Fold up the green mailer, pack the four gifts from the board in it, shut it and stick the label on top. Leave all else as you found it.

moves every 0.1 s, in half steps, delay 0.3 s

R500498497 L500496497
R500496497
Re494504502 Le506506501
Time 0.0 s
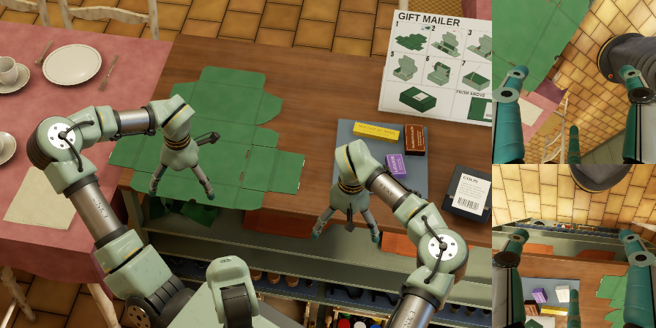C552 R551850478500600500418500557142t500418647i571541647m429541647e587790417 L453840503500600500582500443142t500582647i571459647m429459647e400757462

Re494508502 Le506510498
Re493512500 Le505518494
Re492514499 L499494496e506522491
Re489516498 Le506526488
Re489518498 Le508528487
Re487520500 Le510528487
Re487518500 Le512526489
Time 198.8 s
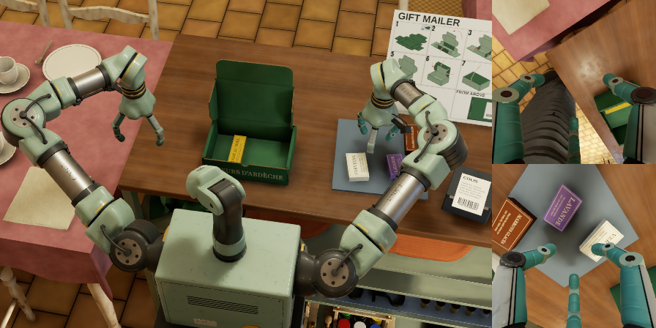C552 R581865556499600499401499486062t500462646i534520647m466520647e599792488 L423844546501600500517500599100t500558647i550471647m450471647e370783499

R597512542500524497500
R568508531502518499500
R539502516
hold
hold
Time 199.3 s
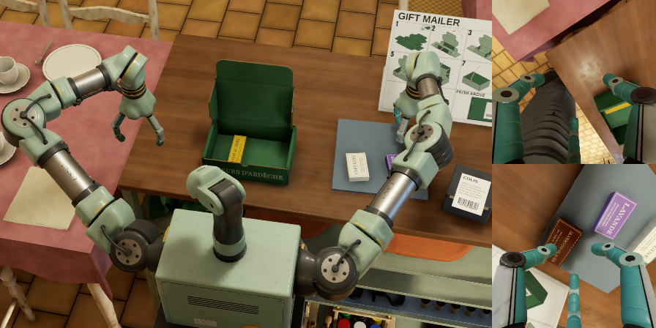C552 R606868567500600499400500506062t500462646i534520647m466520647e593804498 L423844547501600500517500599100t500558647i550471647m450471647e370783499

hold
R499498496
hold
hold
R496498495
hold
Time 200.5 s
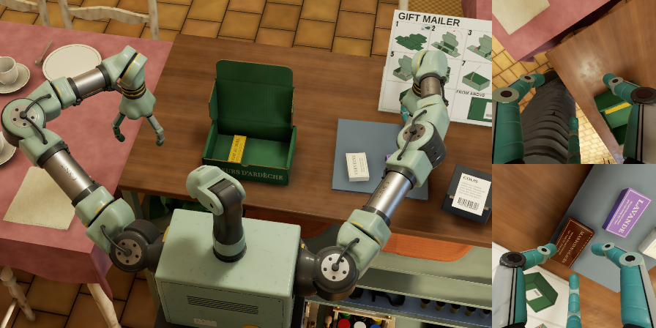C552 R608869568500600500400500508064t500460646i534520647m465520647e592806499 L423844546501600500517500599100t500558647i550471647m450471647e370783499

R499544496
R499534496i502501500
R499520496
hold
hold
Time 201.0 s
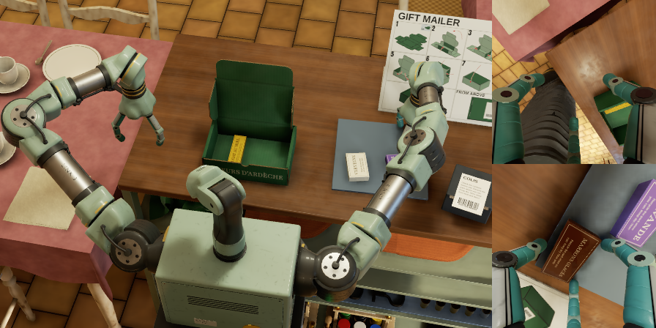C552 R608879568500600500400500508093t500445646i547528647m453527647e593811499 L423844547501600500517500599100t500558647i550471647m450471647e370783499

hold
Rt500506500i496497500m504498500
hold
Rm504498500
Rt500505500i496498500m504498500
R499500496t500505500i496498500m504498500
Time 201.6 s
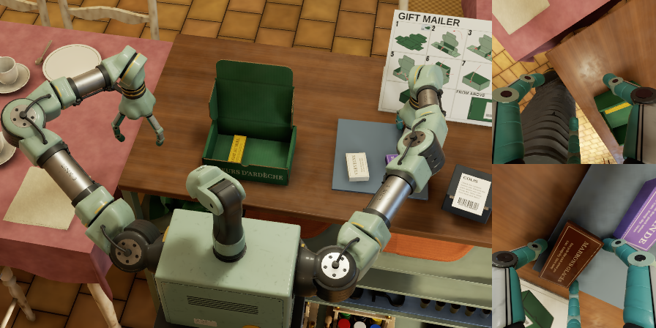C552 R608881568500600500400500508088t500449646i546526647m455526647e593813499 L423844546501600500517500599100t500558647i550471647m450471647e370783499

Rt500505500i496498500m504498500
Rt500505500i496498500m504498500
Rt500499500i496498500m504498500
Rt500499500i496497500m500499500
Ri496497500
Ri496497500m499500500
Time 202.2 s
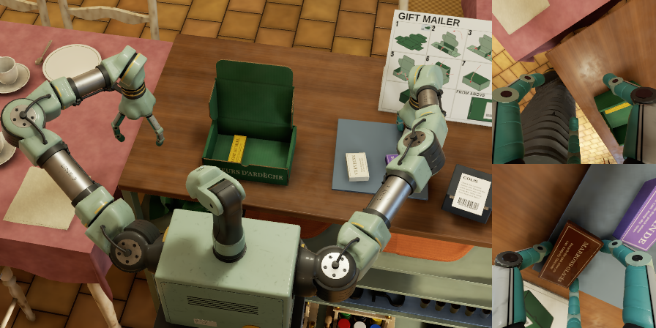C552 R608881568500600500400500508078t500454647i541524647m460524647e593813499 L423844546501600500517500599100t500558647i550471647m450471647e370783499

Ri496497500
Ri496497500
Ri496497500
Ri496497500
Ri496497500
Ri496497500
Ri496497500
Ri499499500
Rt500505499i494496499m506496499
Rt500510499i488493498m513493498
Rt500514498i483490496m517491497
R500486497m512492498
R499462496t500517497i489488497m509490498
R486436491i494488498m504489498
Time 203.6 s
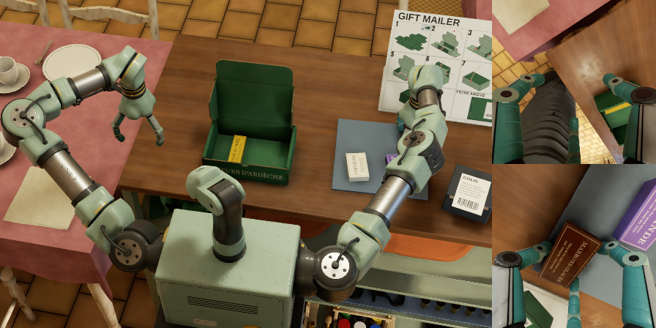C552 R608882568500600500400500508069t500455646i534522646m465522646e593813499 L423844546501600500517500599100t500558647i550471647m450471647e370783499

R462416479500502500500t500516497i497488498m503489498
R430420463
R404438449500504500500i498487498m502488498
R385460441
R377472437500504500500
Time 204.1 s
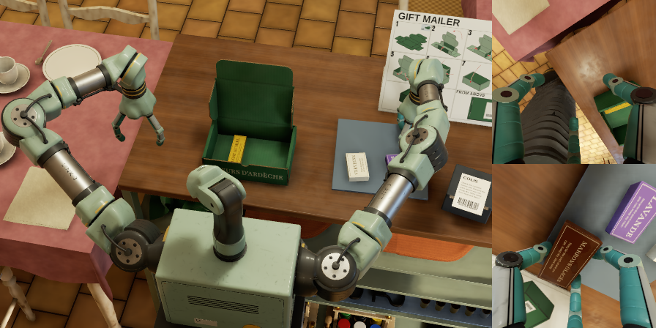C552 R605872567500600500400500508061t500455647i528520645m471521646e596804496 L423844547501600500517500599100t500558647i550471647m450471647e370783499

R373474438i499487498m501488498
R373474438
R373476438498502501500i500487498m500488499
R373480438498504501500
R373484438
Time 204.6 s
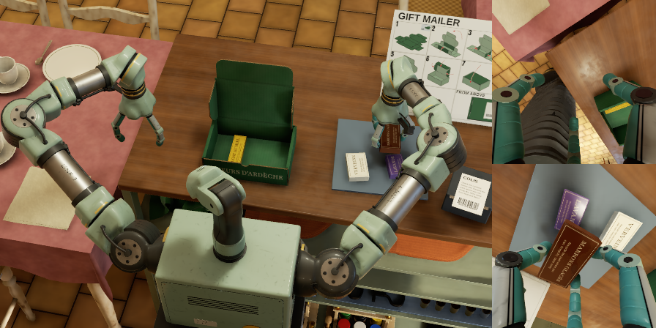C552 R581864556501600501401501511061t500454647i528519645m470520645e600794488 L423844546501600500517500599100t500558647i550471647m450471647e370783499

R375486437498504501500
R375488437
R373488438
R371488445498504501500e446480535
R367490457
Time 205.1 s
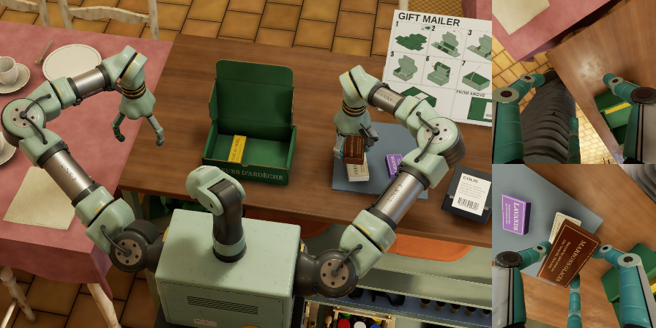C552 R555861543501600500401501513061t500454647i528519645m470519646e597789489 L423844546501600500517500599100t500558647i550471647m450471647e370783499

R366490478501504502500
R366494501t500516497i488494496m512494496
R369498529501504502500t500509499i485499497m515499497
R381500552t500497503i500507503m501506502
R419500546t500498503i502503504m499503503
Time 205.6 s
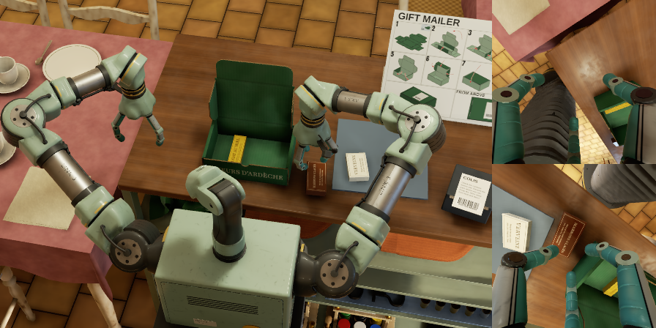C552 R530860535501600500401501515047t500468644i529509644m470510645e586786495 L423844546501600500517500599100t500558647i550471647m450471647e370783499

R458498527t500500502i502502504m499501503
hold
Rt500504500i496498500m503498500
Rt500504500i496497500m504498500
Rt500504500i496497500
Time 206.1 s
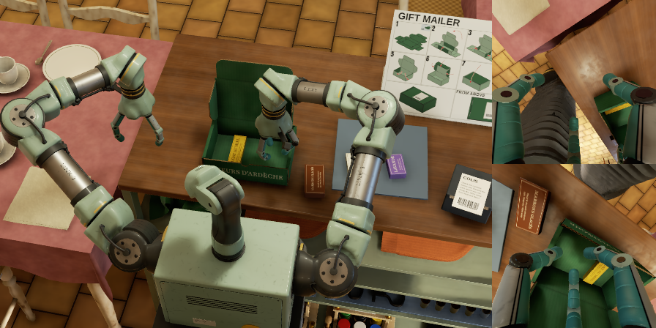C552 R508860543500600500401501517036t500473646i522512646m478513646e567787506 L423844547501600500517500599100t500558647i550471647m450471647e370783499

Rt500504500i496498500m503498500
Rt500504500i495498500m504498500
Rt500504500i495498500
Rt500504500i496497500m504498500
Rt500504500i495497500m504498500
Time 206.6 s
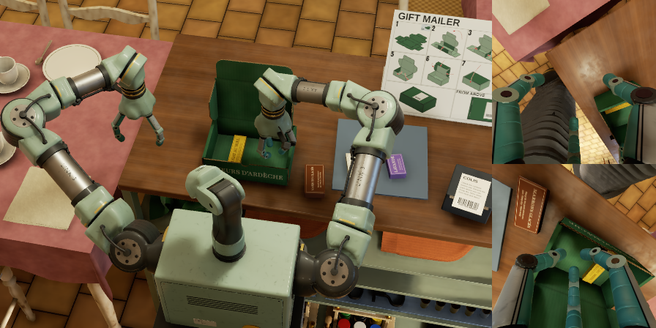C552 R509860543500600500401500517025t500478646i517509647m482510646e567787506 L423844546501600500517500599100t500558647i550471647m450471647e370783499

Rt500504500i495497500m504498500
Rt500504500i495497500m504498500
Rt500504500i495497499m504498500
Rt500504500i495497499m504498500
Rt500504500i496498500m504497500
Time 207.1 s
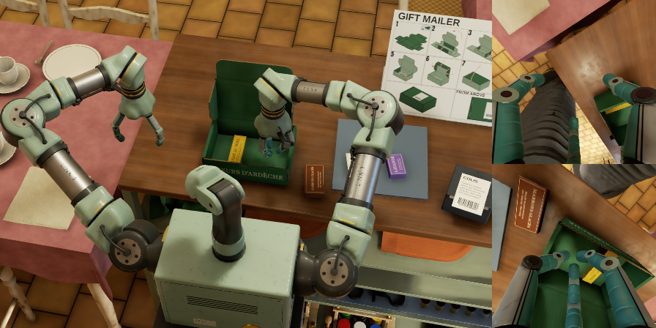C552 R509860543500600500401500517010t500485646i509505647m488507646e567787506 L423844546501600500517500599100t500558647i550471647m450471647e370783499

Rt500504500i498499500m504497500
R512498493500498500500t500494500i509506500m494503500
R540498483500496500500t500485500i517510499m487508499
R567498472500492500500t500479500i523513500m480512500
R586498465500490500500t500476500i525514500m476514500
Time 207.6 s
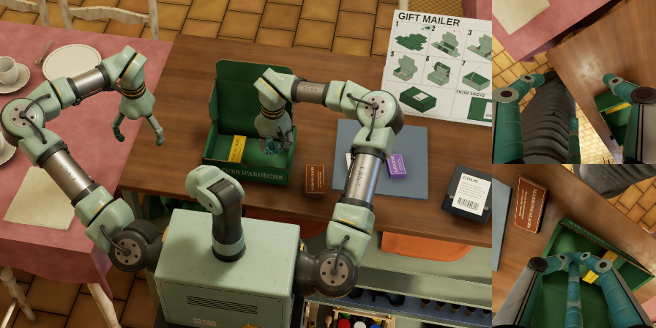C552 R509860543500600500401500517001t500490647i506503647m492505647e568787506 L423844546501600500517500599100t500558647i550471647m450471647e370783499

R591500461500488500500t500473500i525514500m475514500
R592504463500488500500t500478500i519511500m481511500
R585518466500488500500
R571540474500490500500
R550554483500490500500
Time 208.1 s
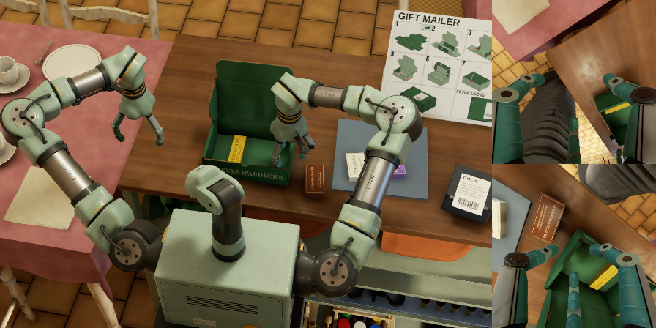C552 R521860538500600500401500512064t500460647i534520647m466520647e579786500 L423844546501600500517500599100t500558647i550471647m450471647e370783499

R530542490
hold
hold
hold
R499498496
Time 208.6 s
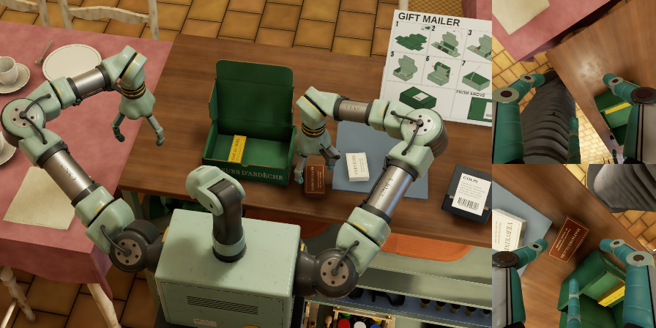C552 R534868533500600500400500504089t500447647i545526647m455526647e591791495 L423844546501600500517500599100t500558647i550471647m450471647e370783499

R500498497
hold
R503498500
hold
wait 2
R503526500
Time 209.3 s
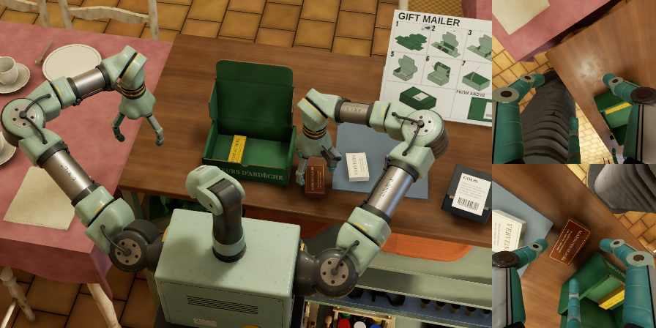C552 R535868533500600500400500504089t500447647i545526647m455526647e591791495 L423844546501600500517500599100t500558647i550471647m450471647e370783499

R504552502
R506570501
R503566500500500500500
R502552499
R500538497
R502524496
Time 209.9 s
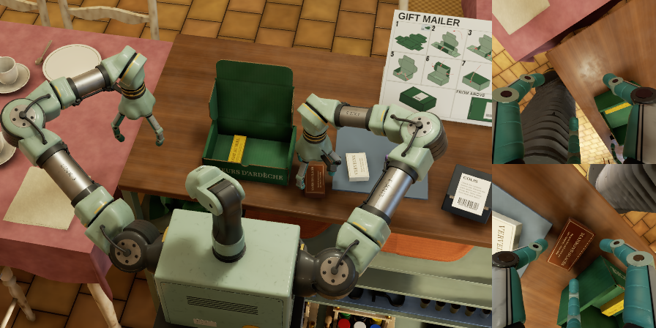C552 R535876534500600500400500504089t500447647i545526647m455526647e591797497 L423844546501600500517500599100t500558647i550471647m450471647e370783499

hold
hold
hold
hold
Rt500505500i496498500m504498500
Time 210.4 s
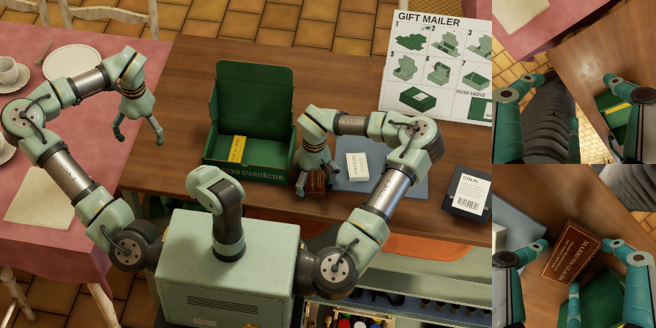C552 R535883534500600500400500504089t500448647i545526647m455526647e591801498 L423844546501600500517500599100t500558647i550471647m450471647e370783499

hold
Rt500505500
Rt500505500i496497500m504498500
Rt500505500i496497500m504497500
Rt500505500i496497500m504497500
Rt500500499i496497500m500500499
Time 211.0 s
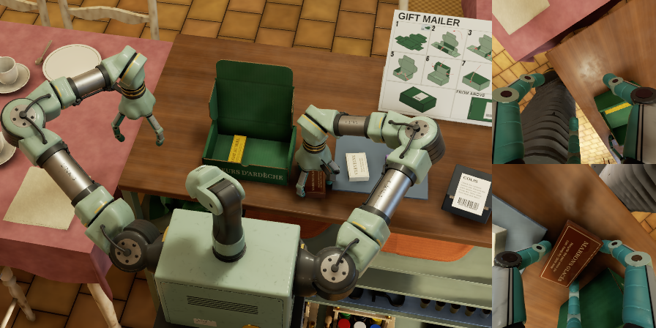C552 R535883534500600500400500504079t500454647i542524647m458524647e591801498 L423844546501600500517500599100t500558647i550471647m450471647e370783499

Ri496497500
Ri496497500
Rt500504500i497498499m504497500
Rt500510499i492495498m510493499
Rt500514498i487491496m516490497
R500484497t500514498i487490497
R500462497t500517497i489489497m511490497
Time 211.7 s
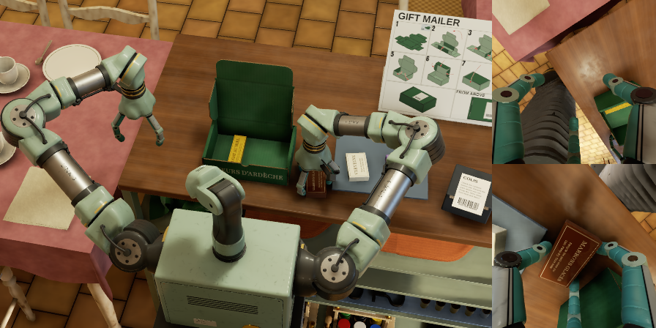C552 R535883534500600500400500504071t500455646i536522647m463523646e591801498 L423844546501600500517500599100t500558647i550471647m450471647e370783499

R498430497500502500500i494489498m505490498
R491400494500504500500t500516497i497489498m502489499e488436484
R472386493500508500500i497488498
R447392493500510500500i498487498m502488498
R417420503500514500500
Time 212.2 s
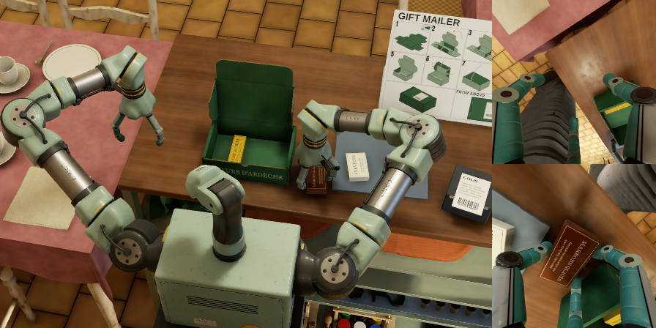C552 R535877534500600500400500505061t500455647i528521645m471521645e591798497 L423844547501600500517500599100t500558647i550471647m450471647e370783499

R396452521500514500500i499487498m501488498
R385478544500514500500
R387494563500512500500i500488499m499488499
R395500579
R406502591
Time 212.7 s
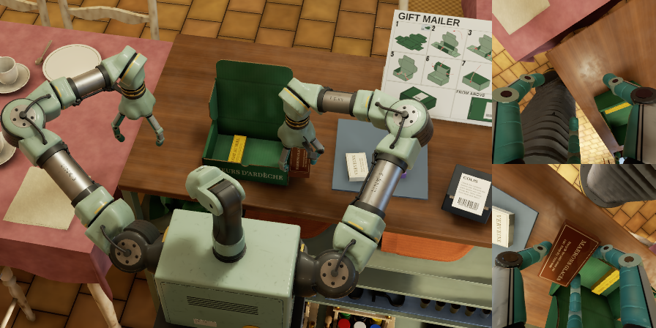C552 R519859536500600500401500514061t500454647i529519645m471520645e578786501 L423844546501600500517500599100t500558647i550471647m450471647e370783499

R429504579
R457502550
R484500519
hold
hold
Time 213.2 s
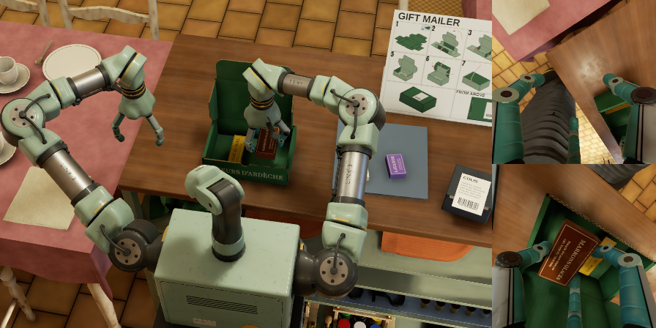C552 R500860553500600499401501517062t500454647i530519646m470519646e556790510 L423844547501600500517500599100t500558647i550471647m450471647e370783499

hold
hold
R502522499500502500500
R503548500
R503572500
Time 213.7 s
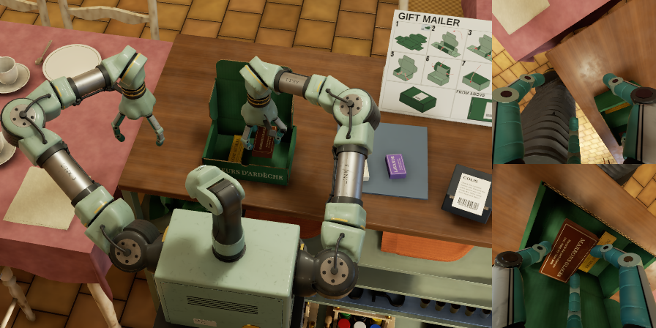C552 R500860553500600500401500517063t500454647i530519646m470519646e555790510 L423844546501600500517500599100t500558647i550471647m450471647e370783499

R502578499
R502576496
R502572496
R502560496 L502496496
R500544497
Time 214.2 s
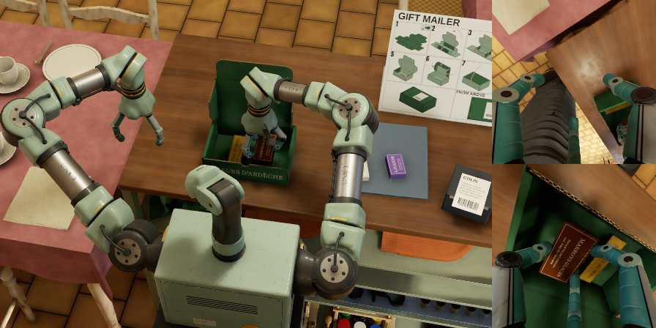C552 R500872554500600500402500518063t500454647i530519646m470519646e555796512 L423844547501600500517500599100t500558647i550471647m450471647e370783499

R500524497
R502514496
hold
hold
hold
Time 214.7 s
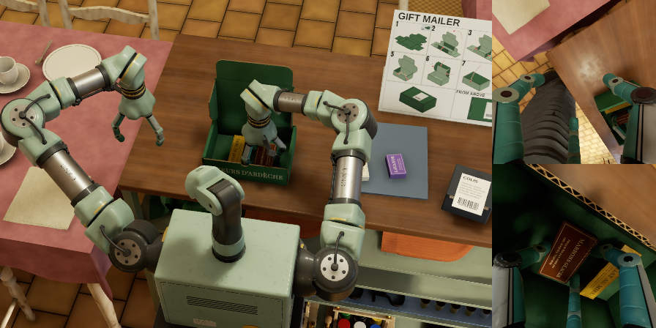C552 R500881554500600501402500518062t500453647i530518646m470519646e555803514 L423844546501600500517500599100t500558647i550471647m450471647e370783499

hold
R502512496t500509499i499496500m501496500
Rt500499500i499500500m500500501
Rt500499500i501501500m499501500
Rt500498500i503501500m497501500
Rt500497500i505501500m496501500
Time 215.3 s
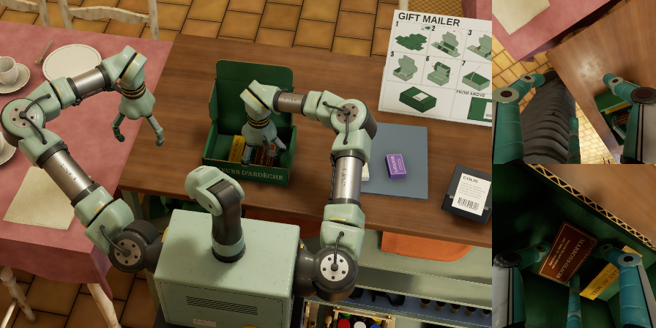C552 R500881554501600500402501518063t500453647i530519646m470519646e555803514 L423844546501600500517500599100t500558647i550471647m450471647e370783500

Rt500493500i513505500m487506500
Ri516507500m485506500
Rt500499500i511505500m486506500
Rt500504500i504502501m495502501
Rm500500501
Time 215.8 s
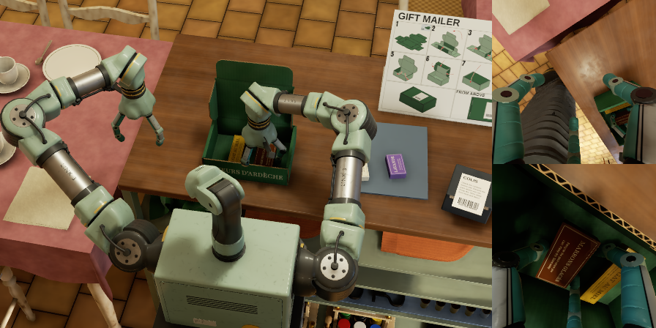C552 R500883554500600500402500518079t500446647i538522646m462523646e555804515 L423844546501600500517500599100t500558647i550471647m450471647e370783499

Rm502499501
Rm503499500
R503484498
R503458498i499500500
R502422499
R500390497m499500500
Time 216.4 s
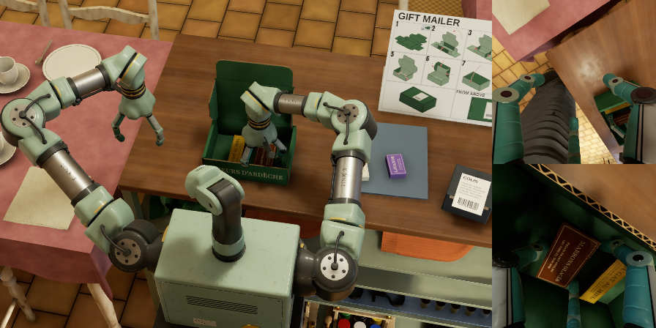C552 R500883554500600500402500518087t500449647i545526647m455526647e555804514 L423844546501600500517500599100t500558647i550471647m450471647e370783499

R506386478
R517408440
R542444413500498500500
R573472407500494500500
R604488422500492500500
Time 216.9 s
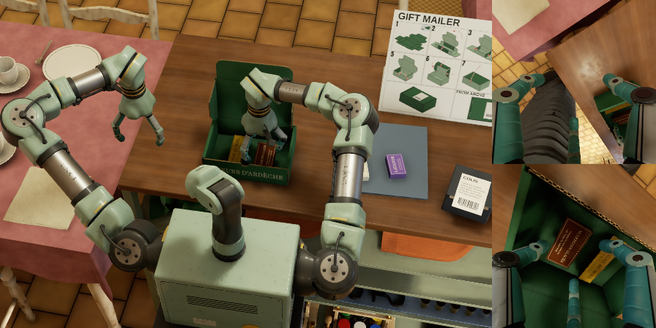C552 R500868553500600500402500518086t500449647i544526647m456525647e556794512 L423844546501600500517500599100t500558647i550471647m450471647e370783499

R626496438498490501500
R634498449498488501500
R637498456498488501500
R638500466499486498500
R638502484499486498500e589504433
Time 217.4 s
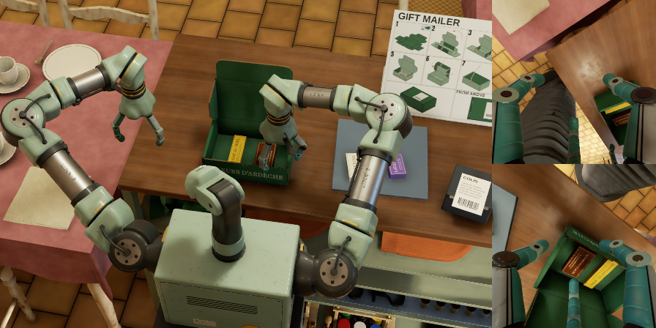C552 R518861537500600501401500513087t500449647i544526647m456526647e580787500 L423844546501600500517500599100t500558647i550471647m450471647e370783499

R636510508499486498500e571510444
R629520535500488500500
R622530556500488500500
R616542568500488500500
R593538557500490497500
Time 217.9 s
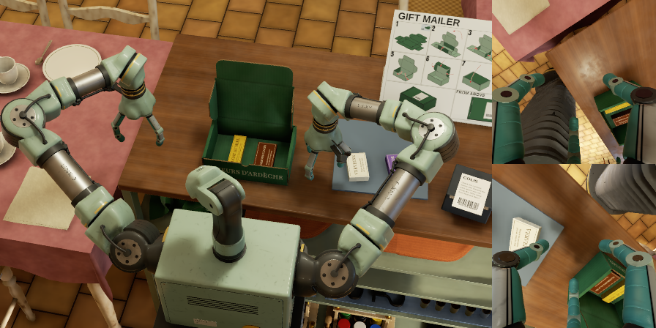C552 R543861532500600500400500504087t500449647i544526647m456526647e596788488 L423844546501600500517500599100t500558647i550471647m450471647e370783499

R559526535
hold
R506500501502498499500
hold
hold
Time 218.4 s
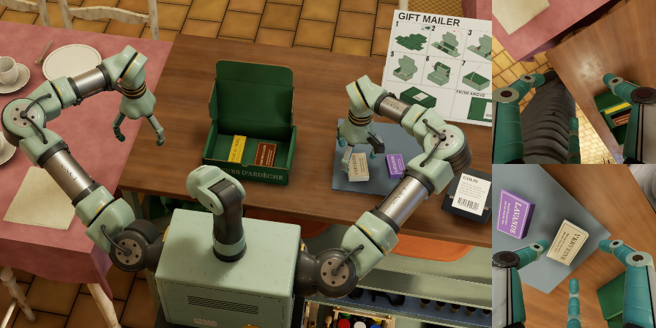C552 R565869544500600500400500497087t500449647i544526647m456526647e602794486 L423844547501600500517500599100t500558647i550471647m450471647e370783499

R499522498t500496500i504502500m496502500
R500544497
R499558496m497502500
R500554497
R499546496t500499500
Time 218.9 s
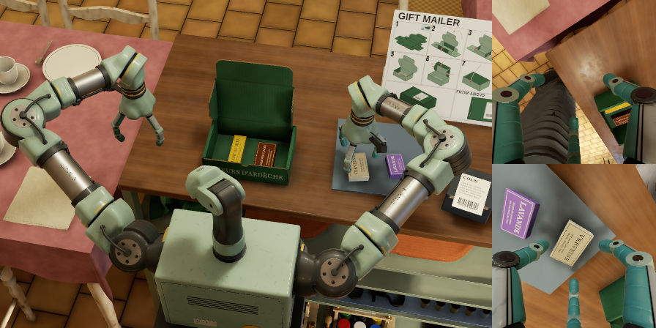C552 R565871545500600500400500496090t500447647i546527647m454526647e602796486 L423844546501600500517500599100t500558647i550471647m450471647e370783499

R500536497
R500522497
hold
R500502497
hold
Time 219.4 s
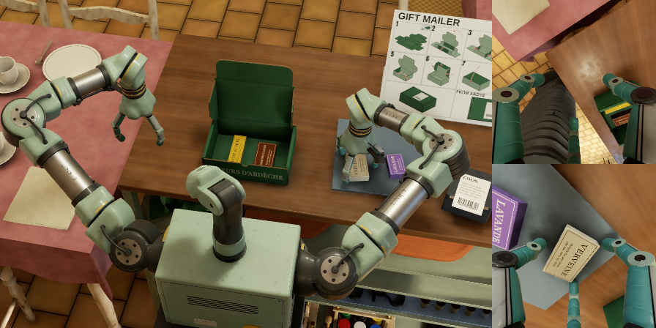C552 R565881544500600500400500496095t500445647i548528647m452528647e603801488 L423844546501600500517500599100t500558647i550471647m450471647e370783499

hold
Rt500505500i496498500m504498500
hold
hold
Rt500504500i496498500m504498500
Rt500504500i495498500m505498500
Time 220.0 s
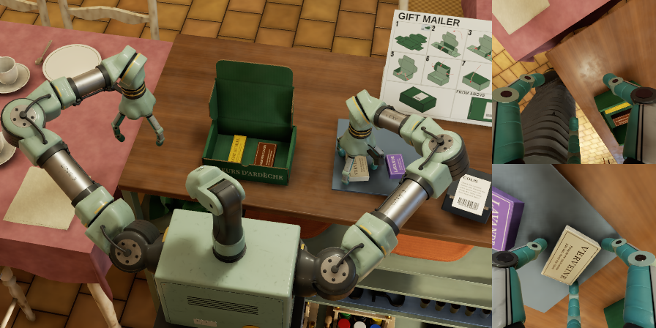C552 R565881544500600500400500496091t500448647i547527647m453527647e603802488 L423844546501600500517500599100t500558647i550471647m450471647e370783499

Rt500504500m505498500
Rt500505500i495497500m504497500
Rt500505500m504497500
Rt500505500i495497500m504497500
Rt500500499m504497500
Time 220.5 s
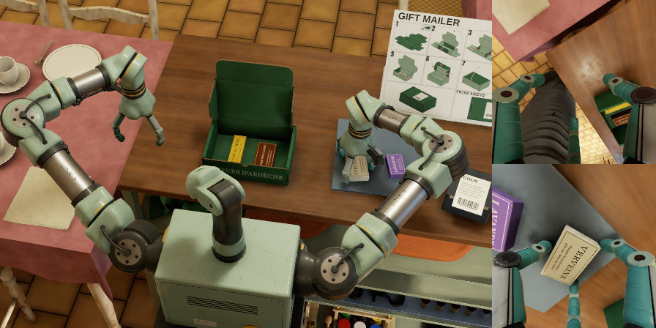C552 R565882544500600500400500496083t500454647i545526646m457525646e603802488 L423844546501600500517500599100t500558647i550471647m450471647e370783499

Rt500501499i499499500m501499500
Rt500506499i493496500m506496500
Rt500512498i487492498m512493498
Rt500514497i483490497m516490497
R502488499i485489498
R502462499t500515497i490489498m509490498
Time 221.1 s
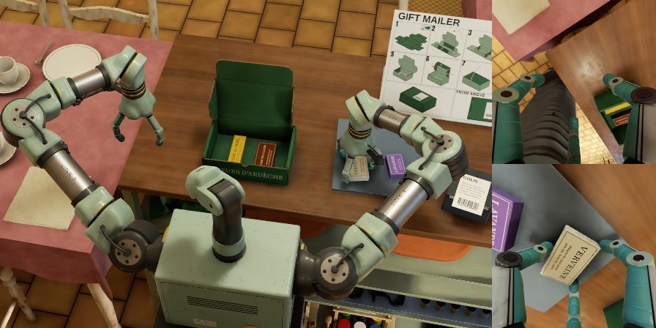C552 R565882544500600500400500496078t500457646i543525646m459524646e603802488 L423844546501600500517500599100t500558647i550471647m450471647e370783499

R488434494500502500500i497489499m504489499
R465410484500504500500i499490499m502489499
R434410472500508500500i500489499m501488499
R404422462500510500500e462448513
R383444455500512500500i500489499m500488499e452454523
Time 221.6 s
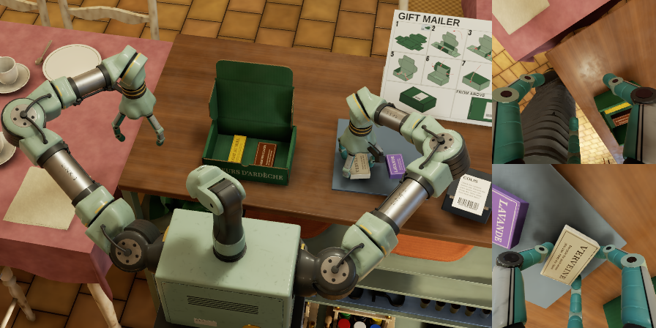C552 R565876544500600500400500497063t500457646i531522645m470522645e602797487 L423844547501600500517500599100t500558647i550471647m450471647e370783499

R374458452500514500500e444462532
R370470458500514500500i501489499m499488499
R366476468498516501500
R364482490498514501500i502488499m498488499
R364488512498516501500
